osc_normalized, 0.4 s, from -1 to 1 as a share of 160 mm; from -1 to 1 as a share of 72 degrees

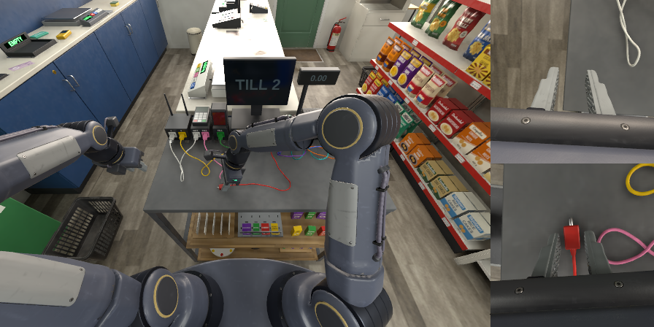R 426 79 902, -7 33 -94, 98 21 0, 28. L 422 352 1010, 34 0 -94, 0 -100 0, 31. Base. Head 0 52. Camera 48 1 1507, 62 0 -79, 0 -100 0

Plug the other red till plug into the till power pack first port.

[0.000, -0.001, -0.026, 0.000, 0.000, 0.000, 1.00, 0.000, 0.000, 0.000, 0.000, 0.000, 0.000, 0.44, 0.000, 0.000, 0.000, 0.000, 0.000]
